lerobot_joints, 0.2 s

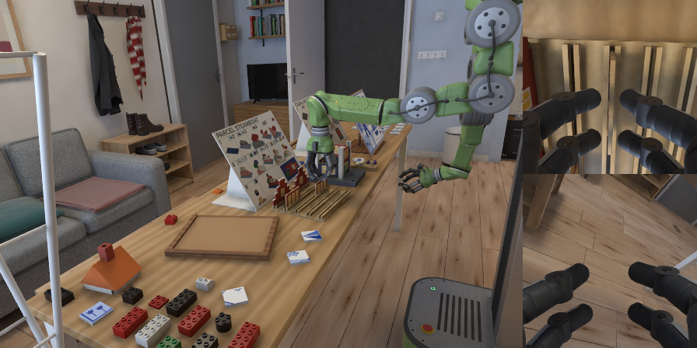R joints 80 -39 53 21 113 -66 -70, 322 -363 636, 88 -22 -42, 5 -84 55, 29, tips 18 -23 147, 18 22 147, -18 22 147, -18 -22 147. L joints -2 -7 72 30 39 -118 36, 536 182 836, 0 0 -100, -99 10 0, 14, tips 19 15 147, 18 -15 146, -18 -15 147, -18 15 146. Torso joints 713. Base. Camera 130 1302 1278, 47 -81 -34, -87 -48 -7
{"right_j1.pos": 79.9, "right_j2.pos": -39.1, "right_j3.pos": 52.5, "right_j4.pos": 21.2, "right_j5.pos": 112.6, "right_j6.pos": -66.0, "right_j7.pos": -70.3, "right_grip.pos": 23, "right_thumb_x.pos": 18.4, "right_thumb_y.pos": -23.0, "right_thumb_z.pos": 146.5, "right_index_x.pos": 18.4, "right_index_y.pos": 22.4, "right_index_z.pos": 146.6, "right_middle_x.pos": -18.4, "right_middle_y.pos": 22.4, "right_middle_z.pos": 146.6, "right_ring_x.pos": -18.4, "right_ring_y.pos": -22.5, "right_ring_z.pos": 146.6, "left_j1.pos": -2.1, "left_j2.pos": -6.7, "left_j3.pos": 72.2, "left_j4.pos": 30.0, "left_j5.pos": 39.4, "left_j6.pos": -117.7, "left_j7.pos": 35.8, "left_grip.pos": 11, "left_thumb_x.pos": 18.6, "left_thumb_y.pos": 14.7, "left_thumb_z.pos": 147.0, "left_index_x.pos": 18.4, "left_index_y.pos": -14.9, "left_index_z.pos": 146.3, "left_middle_x.pos": -18.4, "left_middle_y.pos": -14.5, "left_middle_z.pos": 146.6, "left_ring_x.pos": -18.4, "left_ring_y.pos": 14.8, "left_ring_z.pos": 146.2, "t1.pos": 712.6, "forward.pos": 0.0, "left.pos": 0.0, "turn_left.pos": 0.0}

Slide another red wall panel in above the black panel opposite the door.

{"right_j1.pos": 79.9, "right_j2.pos": -39.0, "right_j3.pos": 52.5, "right_j4.pos": 21.2, "right_j5.pos": 112.6, "right_j6.pos": -66.0, "right_j7.pos": -70.3, "right_grip.pos": 24, "right_thumb_x.pos": 18.4, "right_thumb_y.pos": -22.9, "right_thumb_z.pos": 146.6, "right_index_x.pos": 18.4, "right_index_y.pos": 22.7, "right_index_z.pos": 146.7, "right_middle_x.pos": -18.4, "right_middle_y.pos": 22.7, "right_middle_z.pos": 146.7, "right_ring_x.pos": -18.4, "right_ring_y.pos": -22.8, "right_ring_z.pos": 146.7, "left_j1.pos": -2.0, "left_j2.pos": -6.5, "left_j3.pos": 70.2, "left_j4.pos": 30.4, "left_j5.pos": 38.1, "left_j6.pos": -115.4, "left_j7.pos": 34.5, "left_grip.pos": 6, "left_thumb_x.pos": 18.5, "left_thumb_y.pos": 9.7, "left_thumb_z.pos": 146.0, "left_index_x.pos": 18.4, "left_index_y.pos": -11.9, "left_index_z.pos": 146.3, "left_middle_x.pos": -18.4, "left_middle_y.pos": -10.5, "left_middle_z.pos": 146.6, "left_ring_x.pos": -18.4, "left_ring_y.pos": 11.8, "left_ring_z.pos": 146.2, "t1.pos": 712.7, "forward.pos": 0.0, "left.pos": 0.0, "turn_left.pos": 0.0}
